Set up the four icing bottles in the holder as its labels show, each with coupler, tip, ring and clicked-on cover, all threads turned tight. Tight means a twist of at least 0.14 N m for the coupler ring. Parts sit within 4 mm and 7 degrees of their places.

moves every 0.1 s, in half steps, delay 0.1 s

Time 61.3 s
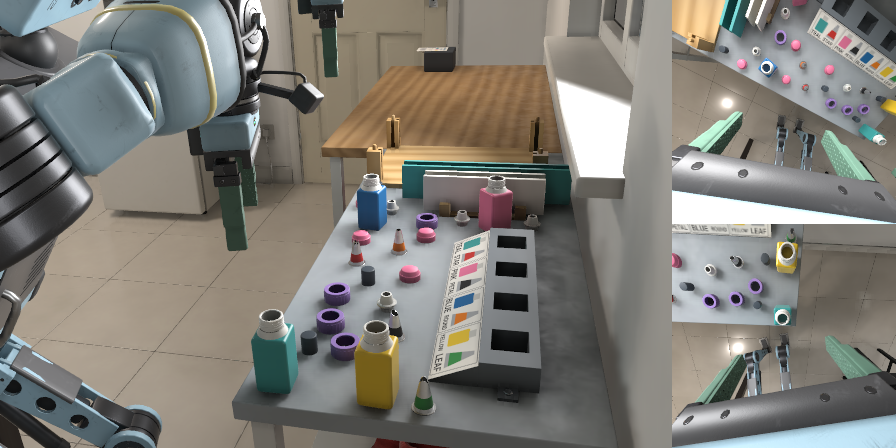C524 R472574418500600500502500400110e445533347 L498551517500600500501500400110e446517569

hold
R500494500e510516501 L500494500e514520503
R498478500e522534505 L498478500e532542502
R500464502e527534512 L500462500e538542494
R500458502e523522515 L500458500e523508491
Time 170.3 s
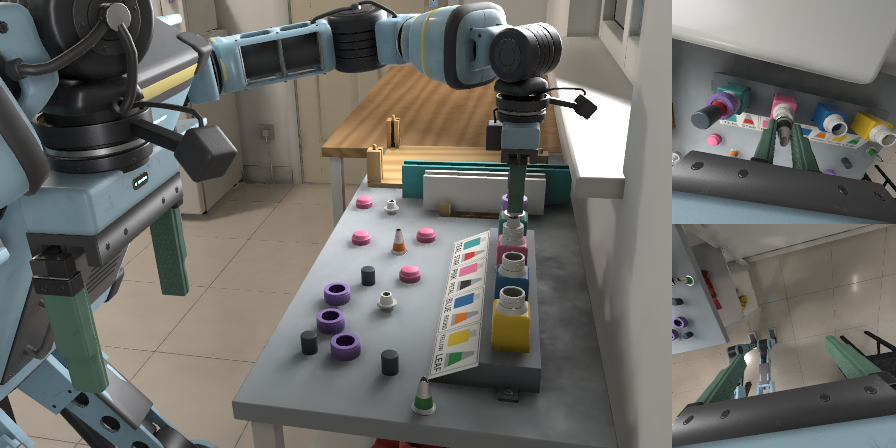C524 R462564349500600500476500403110e413538298 L562595468499600499474499403020e510541525

L500502500
L498506499
L498508499
L500510500
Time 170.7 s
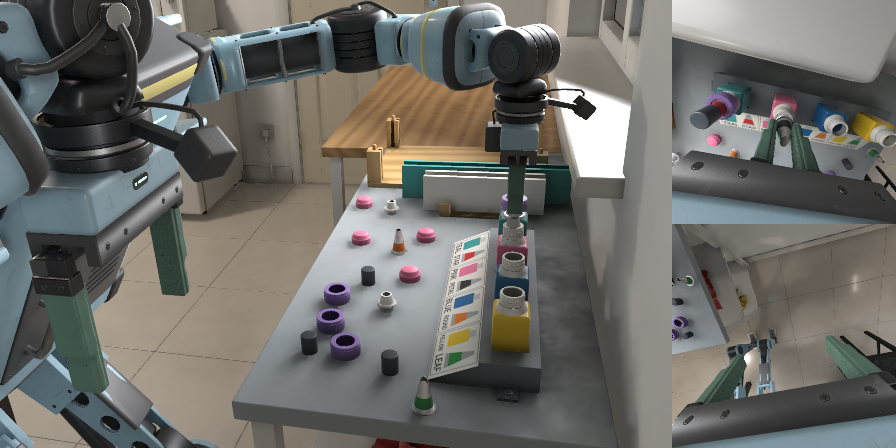C524 R462564349500600500476500403110e413538298 L562595468500600500474500403020e510541525

L500510500
L500510500
L500510500
L500510500
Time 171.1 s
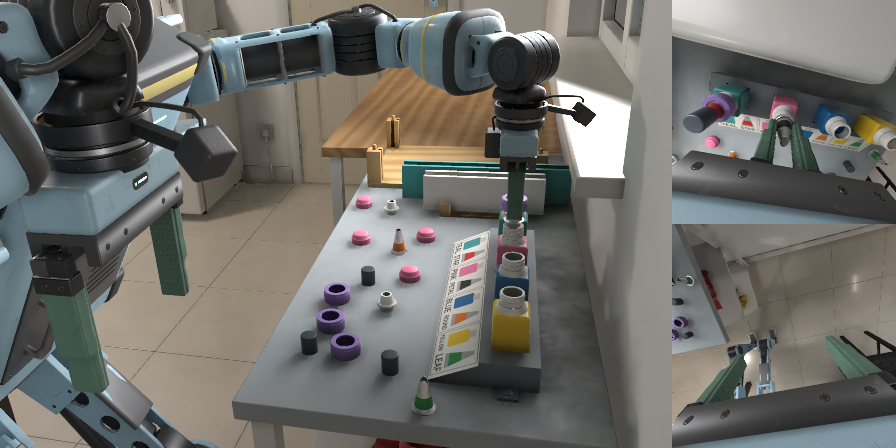C524 R462564349500600500476500403110e413538298 L562598468500600500474500403020e510542525

L500508500
L500510500
L500510500
hold
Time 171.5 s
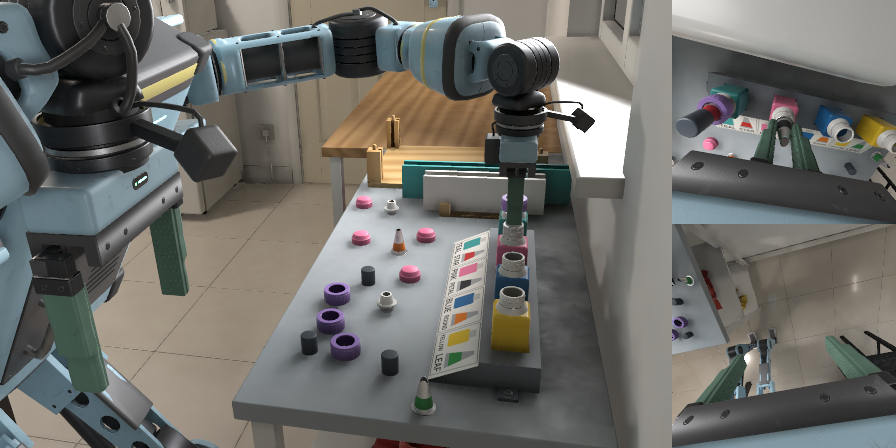C524 R462564349500600500476500403110e413538298 L562599468500600500474500403020e510543525

L500500500
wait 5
L500500500500500500512
hold
hold
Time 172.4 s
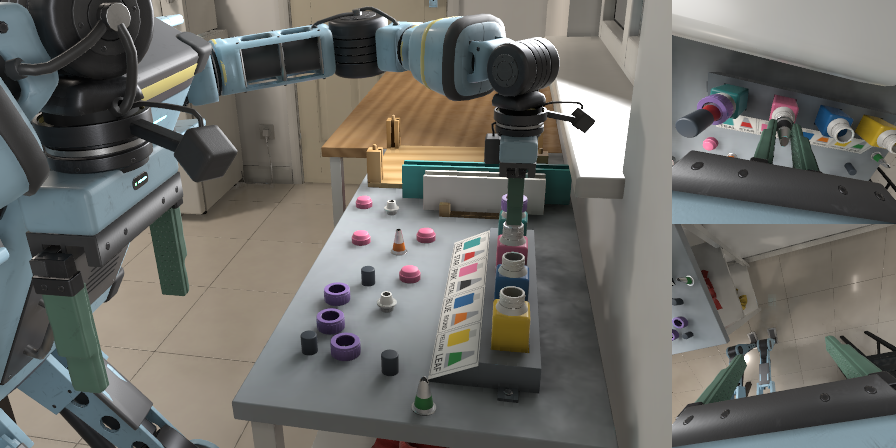C524 R462564349500600500476500403110e413538298 L562599468500600500474500403027e510543525

hold
hold
L491494501500494500500
L477484501500486500500
L452490500500476500500
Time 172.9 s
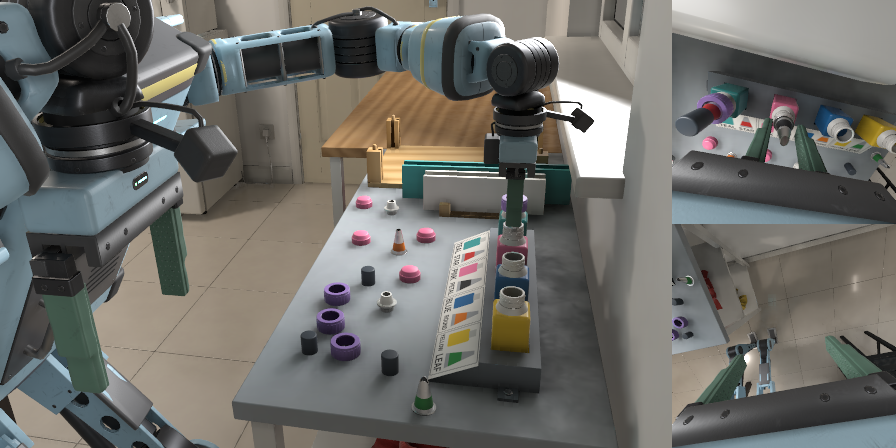C524 R462564349500600500476500403110e413538298 L561599468500600500476500403032e510543526

L425512498500468500522
L413528498499464502500
L408534499499462502500e483510543
L408536499499462502500e486508533
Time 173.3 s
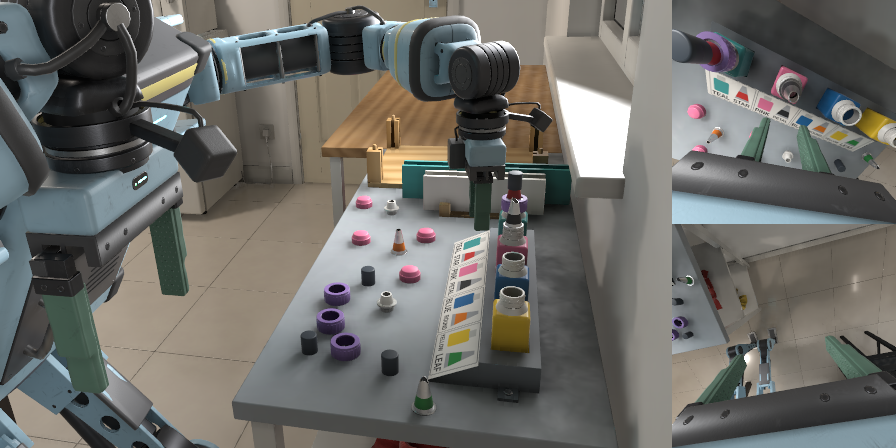C524 R462564349500600500476500403110e413538298 L547601468500600500498500400046e507544534

L408538499499464502500e487512528
L410540500501464502500e488514526
L410540500501462502500e490514520
L410538500500462500500e491518514
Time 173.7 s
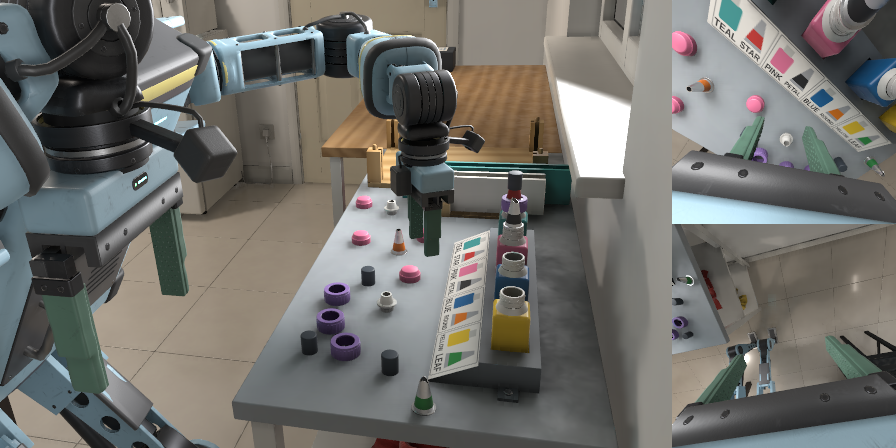C524 R462564349500600500476500403110e413538298 L526609468500600500525500403054e504546541

L411540498500462500500e495522509
L413538498499464502500e497522503
L416536500499466502500e499518504
L431530500499470502500
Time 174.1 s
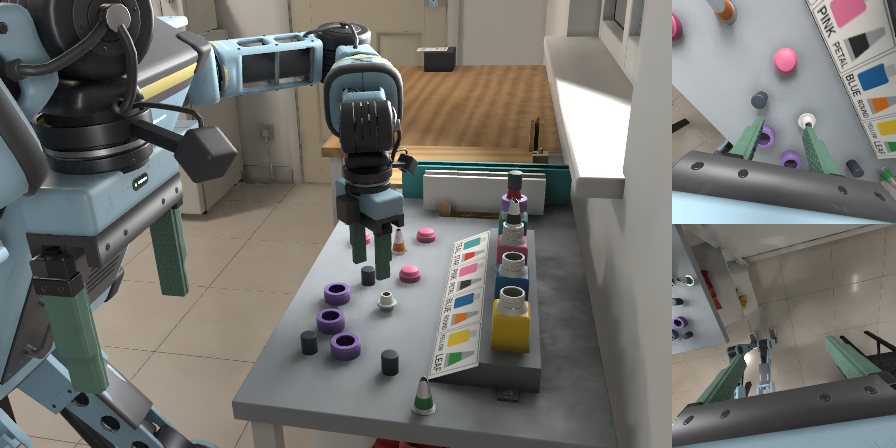C524 R462564349500600500476500403110e413538298 L507617467500600500551500414054e503550543

L452520500500480500500
L475510501500490500500
hold
hold
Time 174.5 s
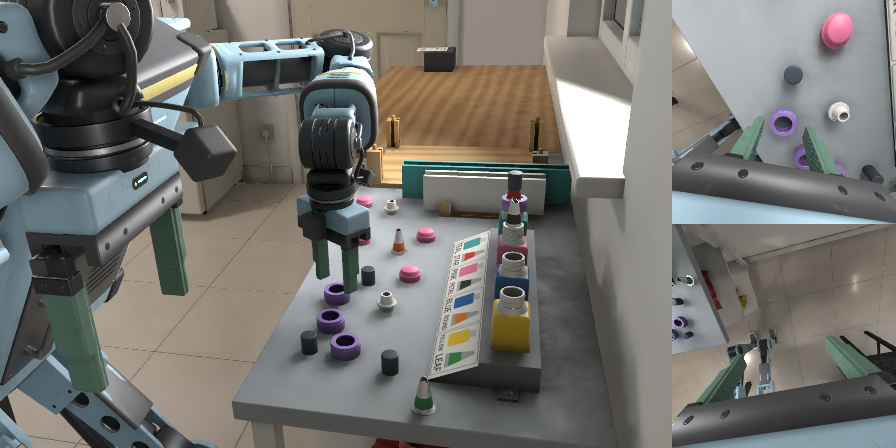C524 R462564349500600500476500403110e413538298 L496622467500600499564499423054e503553543

hold
hold
L502514501
L502528501500498500500
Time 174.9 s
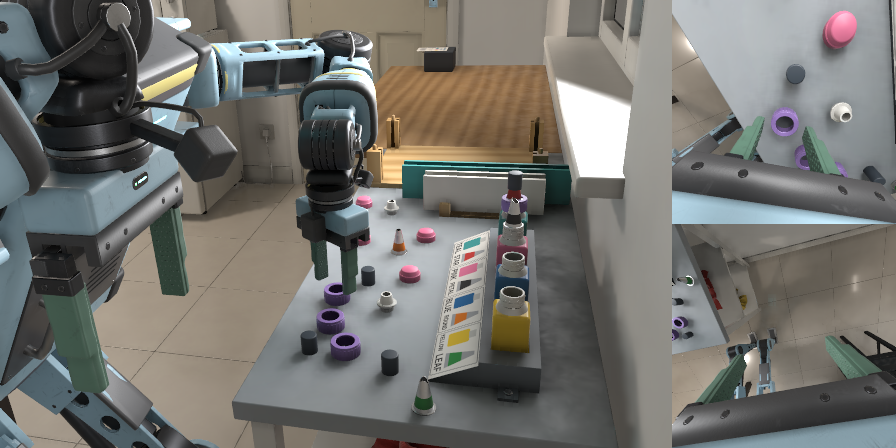C524 R462564349500600500476500403110e413538298 L496622467500600499564500423054e503553543

L502528501
L502518501500500500500
L500508500
hold
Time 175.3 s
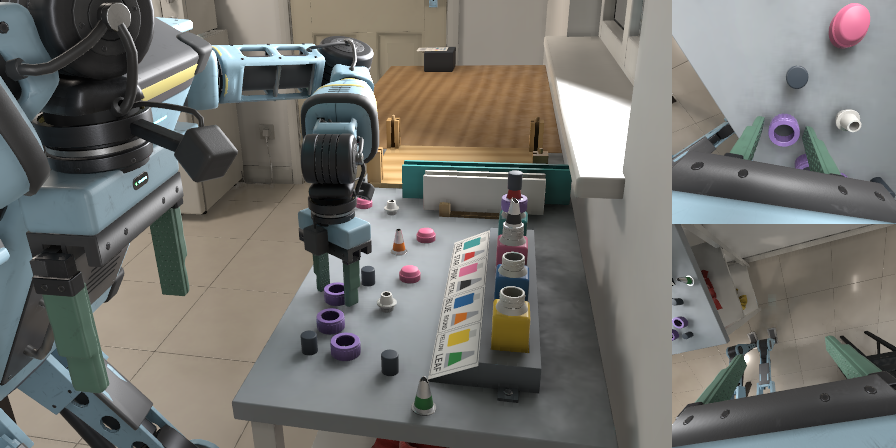C524 R462564349500600500476500403110e413538298 L496627468500600500565500424054e503556543

hold
L501500498500500500480
hold
L500500500
hold
